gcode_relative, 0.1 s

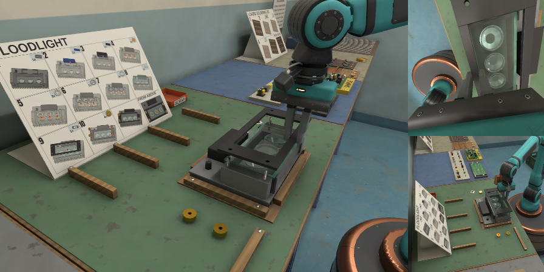R 358 412 115, 0 0 -100, 95 31 0, 15. Camera 86 911 388, 66 -59 -47, -65 -76 4

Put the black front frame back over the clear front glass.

G91 G1 X-0.1 Y0.2 Z-4.7 A0.0 B0.0 C0.0 S0.0
